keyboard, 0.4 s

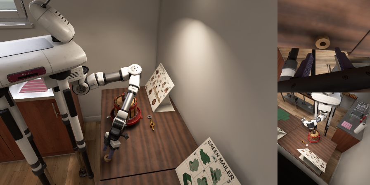R -179 892 636, -35 91 -24, 56 0 -83, 58. Base. Camera 1730, 1 57 82, 100 -2 0

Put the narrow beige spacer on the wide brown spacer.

> d1 f30 s1
